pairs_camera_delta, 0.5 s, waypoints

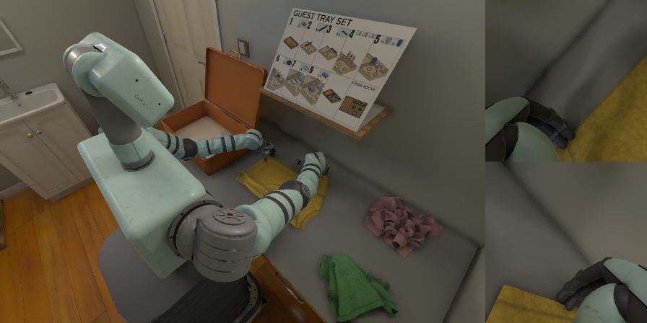R 362 65 1046, 9 68 73, 74 -53 41, 29, tips 12 18 104, 18 60 106, 3 60 105. L 135 -21 1152, 7 69 72, -74 52 -43, 30, tips 13 -19 105, 18 -61 105, 3 -61 105. Base. Camera 836, -7 -69 -72

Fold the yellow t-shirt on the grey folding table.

R: position x=-4 y=+6 z=+0 rotation rx=+0.0 ry=+0.0 rz=+0.1 grip=-29 thumb thumb_x=+5 thumb_y=+40 thumb_z=-18 index index_x=-1 index_y=-28 index_z=-11 middle middle_x=+0 middle_y=-15 middle_z=-6 | L: position x=-3 y=+5 z=+1 rotation rx=+0.0 ry=-0.1 rz=+0.1 grip=-30 thumb thumb_x=+5 thumb_y=-41 thumb_z=-19 index index_x=-1 index_y=+27 index_z=-10 middle middle_x=+0 middle_y=+16 middle_z=-5 | base forward=+0 left=+0 turn_left=+0.0
